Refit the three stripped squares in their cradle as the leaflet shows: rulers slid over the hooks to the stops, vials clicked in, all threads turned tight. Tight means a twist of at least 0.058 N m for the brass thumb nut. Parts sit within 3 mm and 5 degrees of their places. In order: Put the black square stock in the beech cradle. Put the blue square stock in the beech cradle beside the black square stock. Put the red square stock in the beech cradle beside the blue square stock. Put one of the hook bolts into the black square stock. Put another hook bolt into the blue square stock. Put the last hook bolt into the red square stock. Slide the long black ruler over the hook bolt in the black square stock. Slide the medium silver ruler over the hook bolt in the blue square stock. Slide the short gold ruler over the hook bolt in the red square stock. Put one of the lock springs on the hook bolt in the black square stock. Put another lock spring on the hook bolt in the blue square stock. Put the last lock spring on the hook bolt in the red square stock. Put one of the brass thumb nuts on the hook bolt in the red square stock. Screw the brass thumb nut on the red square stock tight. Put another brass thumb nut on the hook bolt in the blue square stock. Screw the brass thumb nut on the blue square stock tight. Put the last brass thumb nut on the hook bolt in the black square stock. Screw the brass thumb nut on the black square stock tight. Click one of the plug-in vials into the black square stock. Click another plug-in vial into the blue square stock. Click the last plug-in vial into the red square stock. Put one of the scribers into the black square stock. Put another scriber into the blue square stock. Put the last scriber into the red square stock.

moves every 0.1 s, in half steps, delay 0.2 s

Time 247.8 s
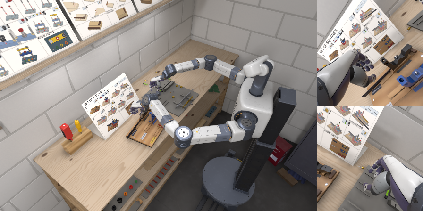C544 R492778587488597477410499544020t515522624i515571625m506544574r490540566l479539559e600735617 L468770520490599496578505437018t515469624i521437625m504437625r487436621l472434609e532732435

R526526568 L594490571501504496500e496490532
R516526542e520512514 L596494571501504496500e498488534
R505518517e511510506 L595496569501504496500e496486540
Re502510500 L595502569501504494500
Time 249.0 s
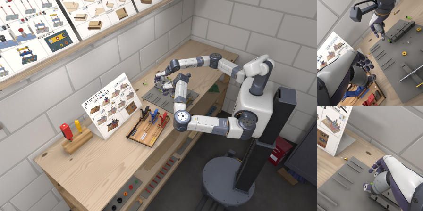C544 R499784605489597477410500544020t515522624i515571625m506544574r490540566l479539559e608738623 L523767561497600499573501432018t515469624i521437625m504437625r487436621l472434609e533729464

L584540563501504496500
L571562554
L544586535502502498500
L523592517
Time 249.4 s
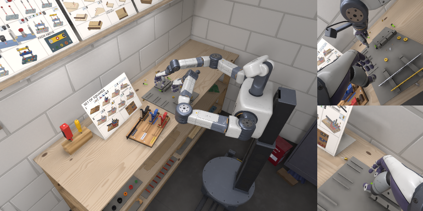C544 R499784605488597477410500544020t515522624i515571625m506544574r490540566l479539559e608738623 L540772574499600499571500430018t515469624i521437625m504437625r487436621l472434609e537732477

L506580503e502540500
L502556500
L500528500
hold
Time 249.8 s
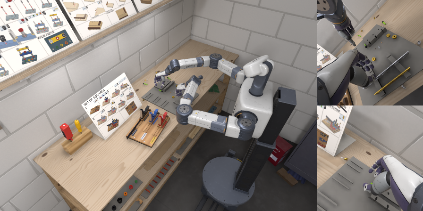C544 R499784605489597477410500544020t515522624i515571625m506544574r490540566l479539559e608739623 L545788577500600500571500430018t515469624i521437625m504437625r487436621l472434609e538740479

hold
hold
L498512500
L498526500
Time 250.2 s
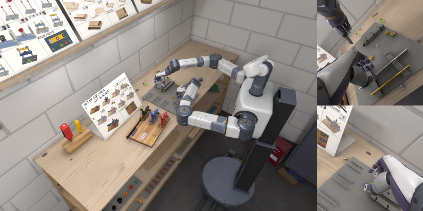C544 R499784605488597477410500544020t515522624i515571625m506544574r490540566l479539559e608739623 L545791577500600500571500430018t515469624i521437625m504437625r487436621l472434609e538740479

L498536500498502498500
R500500500 L498534500
L498528500
L500522498
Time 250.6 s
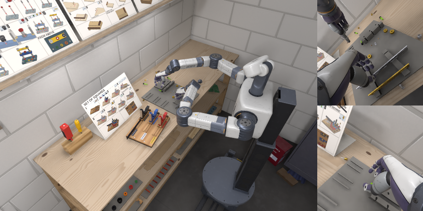C544 R499784605488597477410500544020t515522624i515571625m506544574r490540566l479539559e608739623 L545796577501600500570499429018t515469624i521437625m504437625r487436621l472434609e538744479

L500518500
L500516500
hold
hold
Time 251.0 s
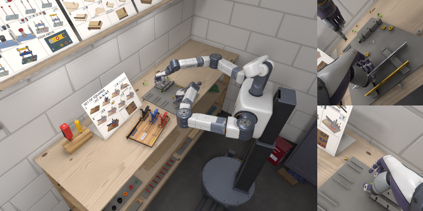C544 R499784605488597477410500544020t515522624i515571625m506544574r490540566l479539559e608739623 L544800577501600500570499429018t515469624i521437625m504437625r487436621l472434609e538746479

hold
Lt500495500i500505500m500505500r500505500l500506500
hold
Li500506500m500505500r500505500l501506500
Lt500496500i500506500m500505500r500505500l501506500
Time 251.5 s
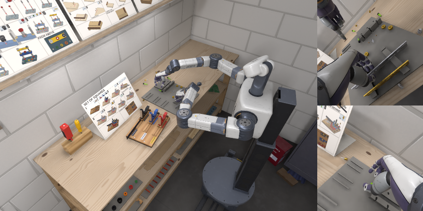C544 R499784605488597477410500544020t515522624i515571625m506544574r490540566l479539559e608739623 L545801577501600500570499429010t515466624i521441626m504440625r487440622l472439609e538746479

Lt500496500i500506500m500505500r500505500l500506500
Lt500496500i500506500m500505500r500505500l500505500
Lt500496500i499502499m500505500r500505500
Lt500497499i499504498m500500499r500506500l500505500
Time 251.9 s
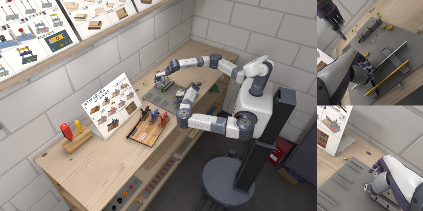C544 R499784605488597477410500544020t515522624i515571625m506544574r490540566l479539559e608739623 L544801577501600500570499429001t515462625i522446626m504446625r487446622l472446610e538746479

Lt501492497i499507497m500500499
Lt501487495i499509497m500501499
L502498500t501487495i499510497m500502499
L502490500t501487495m500503499r501503499
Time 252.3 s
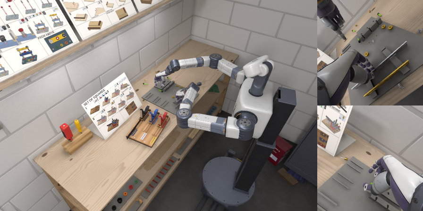C544 R499784605488597477410500544020t515522624i515571625m506544574r490540566l479539559e608739623 L544801577501600500570499429000t515460624i521447626m504448625r487451622l472450610e538746479

L500478500i500511496
L500466500
L500468500e498476502
L500478498
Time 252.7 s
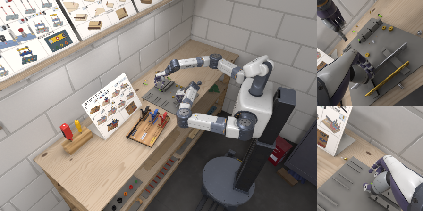C544 R499784605488597477410500544020t515522624i515571625m506544574r490540566l479539559e608739623 L545797577501600500570499429000t516460624i522447626m504449624r488452622l472451610e538745479

L500492500
L500500500
hold
hold
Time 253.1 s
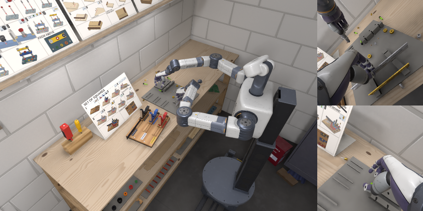C544 R499784605488597477410500544020t515522624i515571625m506544574r490540566l479539559e608738623 L545795577501600500570499429000t516461624i522447626m504449624r488452622l472451610e538742479

hold
L500472500
L500442500
L496408497
L494394489
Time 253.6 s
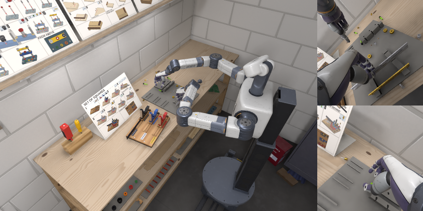C544 R499784605488597477410500544020t515522624i515571625m506544574r490540566l479539559e608738623 L545792577501600500570499429000t516461624i522447626m504449624r488452622l472451610e538740479

Re500500500 L475392469e488440469
L458410445500498500500e482448446
L437436423e477464418
L429458411500498502500
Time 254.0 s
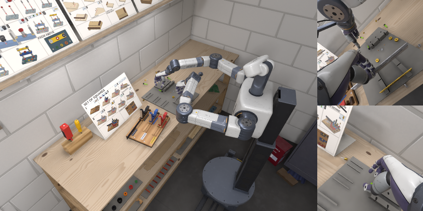C544 R499784605488597477410500544020t515522624i515571625m506544574r490540566l479539559e608738623 L542773573500600500570500429000t516461624i522447626m504449624r488452622l472451610e535730474

L424478406500498502500
L424490406498496502500
L425498404498494502500
L427498405498494502500t499487495e498504404
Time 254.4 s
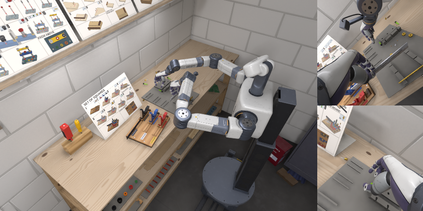C544 R499784605488597477410500544020t515522624i515571625m506544574r490540566l479539559e608738623 L528765556499600500572500430000t516461624i522447626m504449624r488452622l472451610e532728455

L425500402497494504500e503500409
L425500404497494504500e508500416
Re500496500 L424500406497492504500e511504419
L423498404497492504500e515504419
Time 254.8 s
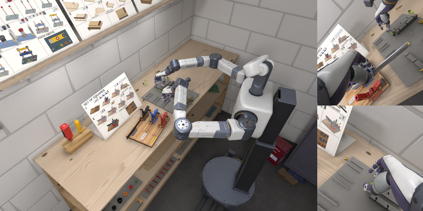C544 R499784605488597477410500544020t515522624i515571625m506544574r490540566l479539559e608739623 L513765538497600498574501433000t516461624i522448626m504449624r488452622l472451610e532729437

Re500492500 L425498404497494504500e517504424
L425502402497494504500e520506426
L422496406499492504500
L425504404497492504500
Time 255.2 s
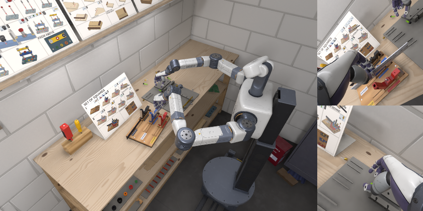C544 R499784605489597477410500544020t515522624i515571625m506544574r490540566l479539559e608738623 L499765519495600496577501437000t516461624i522448626m504449624r488452622l472451610e535730422

L424498406497494504500
L425500404498494502500
L425500404500494502500e520498457
L423502404500494502500
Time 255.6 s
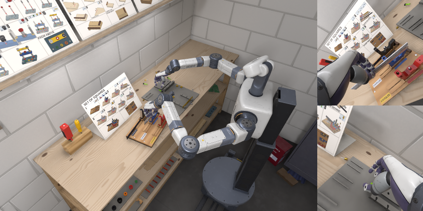C544 R499784605488597477410500544020t515522624i515571625m506544574r490540566l479539559e608738623 L484765500493600495580502440000t516461624i522448626m504449624r488452622l472451610e539732412

L425512404497496504500
L428524409
L433546416500498502500
L441566426
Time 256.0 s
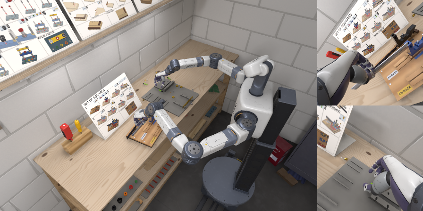C544 R499784605488597477410500544020t515522624i515571625m506544574r490540566l479539559e608738623 L469766482492599493582503443000t516461624i522448626m504449624r488452622l472451610e542733406

L461586450
L479594474
L493580493e502522498
L500556498
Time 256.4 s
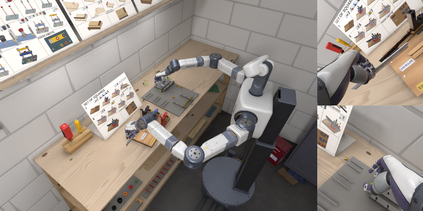C544 R499784605488597477410500544020t515522624i515571625m506544574r490540566l479539559e608738623 L459780469492600494582503443000t516461624i522448626m504449624r488452622l472451610e544739404

L502526500
hold
L500500500
hold
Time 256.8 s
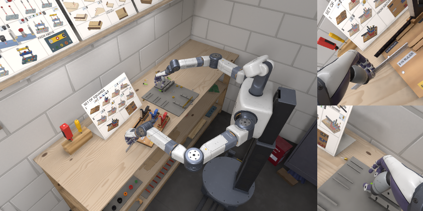C544 R499784605488597477410500544020t515522624i515571625m506544574r490540566l479539559e608738623 L458790469492599494582503443000t516461624i522448626m504449624r488452622l472451610e544741403

hold
L503504494503502496500
L506508491507504495500
L505510493
L504508501
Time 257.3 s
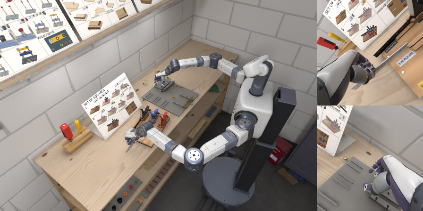C544 R499784605488597477410500544020t515522624i515571625m506544574r490540566l479539559e608738623 L459790468493600495582503443000t516461624i522448626m504449624r488452622l472451610e545741403

L502508509
L500508510
L500510512
L500510512
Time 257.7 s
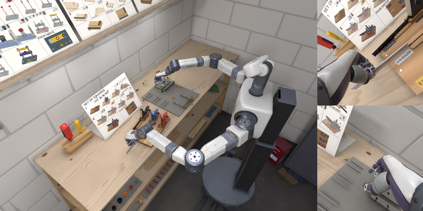C544 R499784605488597477410500544020t515522624i515571625m506544574r490540566l479539559e608738623 L459792468494600497581503442000t516461624i522448626m504449624r488452622l472451610e545742403

L502508511
L502502509
L503500505
Li498510496r500503498
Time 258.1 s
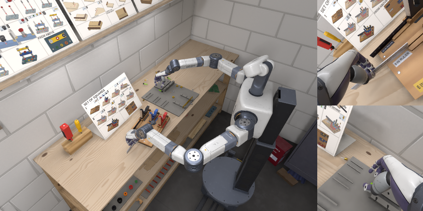C544 R499784605488597477410500544020t515522624i515571625m506544574r490540566l479539559e608738623 L459794470494600497581503442000t516461624i522448626m504449624r488452622l472451610e544743404

hold
hold
L503504505505502495500
L508508512509506494500
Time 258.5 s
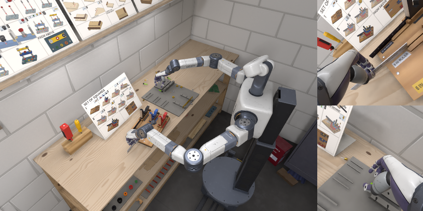C544 R499784605488597477410500544020t515522624i515571625m506544574r490540566l479539559e608738623 L460794471494600497581503442000t515461624i521448626m504449624r487453621l472451610e544743404

L510510520509506494500
L514508525
L513506529505500497500
L515506529
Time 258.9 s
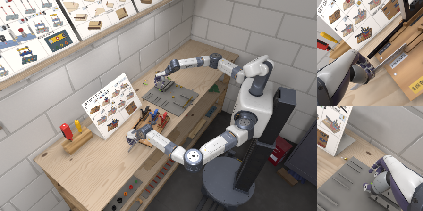C544 R499784605488597477410500544020t515522624i515571625m506544574r490540566l479539559e608738623 L461795474497600502580503440000t515461624i521447626m504449624r487453621l472451610e544744404

L515506529504500499500
L517504530502500498500
L516502532502500498500
L514502531502500498500t499487496r501501500
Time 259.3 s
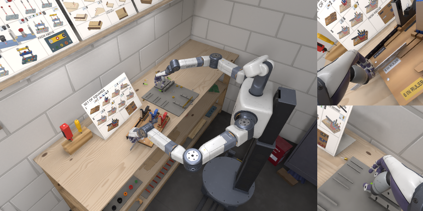C544 R499784605488597477410500544020t515522624i515571625m506544574r490540566l479539559e608738623 L464797479498600504580504440000t515461624i521447626m504449624r487453621l472451610e543745406

L512502525
L509500518
L508500514
L508500512
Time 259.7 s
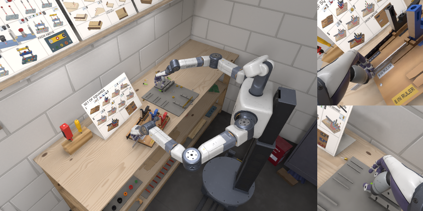C544 R499784605488597477410500544020t515522624i515571625m506544574r490540566l479539559e608738623 L467797485499600505580504440000t515461624i521447626m504449624r488452622l472451610e542746407

L505500507
hold
hold
L503498505
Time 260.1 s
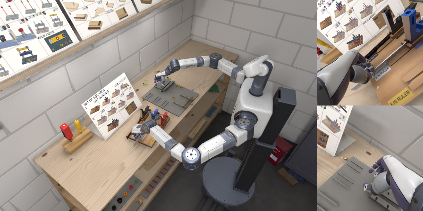C544 R499784605488597477410500544020t515522624i515571625m506544574r490540566l479539559e608738623 L468797487499600505580504440000t515461624i521447626m504449624r488452622l472451610e542746408

L504498509
L508498514e497492504
L508500514
L508500514
L506500513
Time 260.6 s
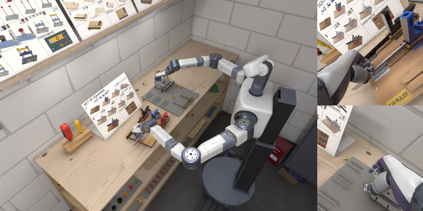C544 R499784605488597477410500544020t515522624i515571625m506544574r490540566l479539559e608738623 L469797488499600505580504440000t515461624i521447626m504449624r488452622l472451610e542745408

hold
hold
hold
L504498509
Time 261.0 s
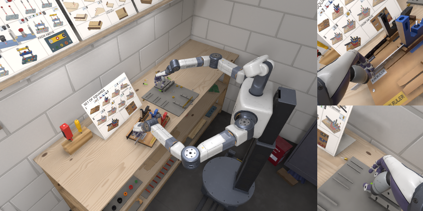C544 R499784605488597477410500544020t515522624i515571625m506544574r490540566l479539559e608738623 L470797490499600505580504440000t515461624i521447626m504449624r488452622l472451610e541745409

L509500518
L514502525
L514502523
L515500527
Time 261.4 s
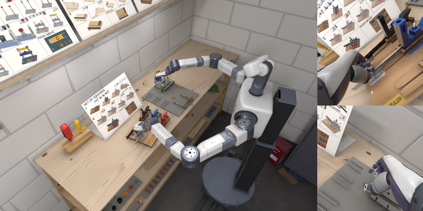C544 R499784605488597477410500544020t515522624i515571625m506544574r490540566l479539559e608738623 L471797493499600505580504440000t515461624i521447626m504449624r488452622l472451610e541745410

L518500534
L519500540
L521500541
L521498541
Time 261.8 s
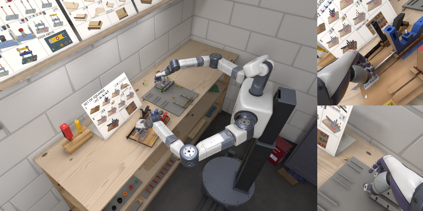C544 R499784605488597477410500544020t515522624i515571625m506544574r490540566l479539559e608738623 L474798499499600505580504440000t515461624i521447626m504449624r488452622l472451610e540746413

L521498539
L519498538
L520500536e492498519
L517500530e493496517
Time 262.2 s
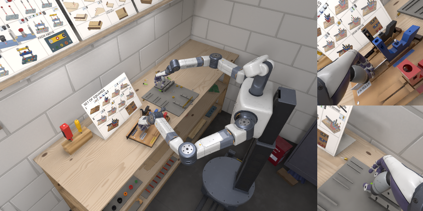C544 R499784605489597477410500544020t515522624i515571625m506544574r490540566l479539559e608738623 L478798507499600505580504440000t515460624i521447626m504449624r488452622l472451610e538747417

L511498518
L508498514
L506500509
L505500507
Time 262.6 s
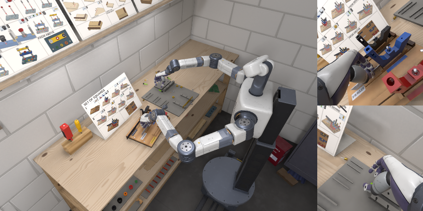C544 R499784605489597477410500544020t515522624i515571625m506544574r490540566l479539559e608738623 L480798511499600505580504440000t515460624i521447626m504449624r488452622l472451610e537746420

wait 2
Lt500490497i499508497m501501500r500501499
Lt500497499i500503499m500501500r500501500
Lt500501500i500499500m500499500r500499500l500499500
Lt500503500i500497500m499497500r500497500l500496500
Lt500505500i500494500m500495500r500496500l500495500
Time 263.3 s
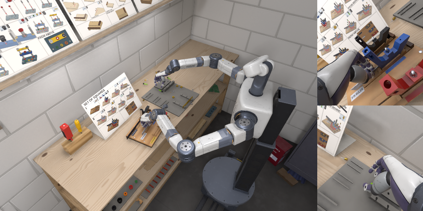C544 R499784605488597477410500544020t515522624i515571625m506544574r490540566l479539559e608738623 L480798512499600505580504440000t515461625i521446626m504449625r488452622l472451610e537746420

Lt500509500i500486500m500490500r500487500l500486500
Lt500506500i500492499r500490500l500487500
Li500497499m500494500r500492500l500492500
Lr500495500l500496500
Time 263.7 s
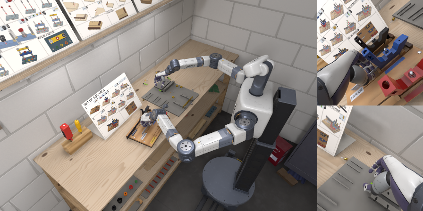C544 R499784605488597477410500544020t515522624i515571625m506544574r490540566l479539559e608738623 L481798512499600505580504440015t515468625i521436626m504441625r488443622l472440610e537746420

Li500501500r500497500
L500498500
L500492500
L500482500
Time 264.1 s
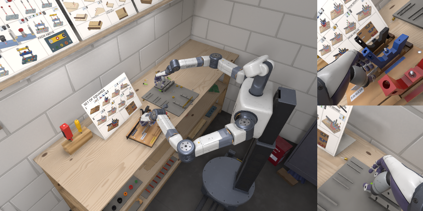C544 R499784605488597477410500544020t515522624i515571625m506544574r490540566l479539559e608738623 L481798512499600505580504440018t515470625i521436625m504437625r488436622l472434610e537746420

L500466500
L500456500
L500466500
L500484500
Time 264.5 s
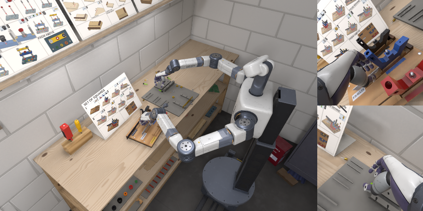C544 R499784605488597477410500544020t515522624i515571625m506544574r490540566l479539559e608738623 L481793512499600505580504440018t515470625i521436625m504437625r488436622l472434610e537744420

hold
hold
hold
hold
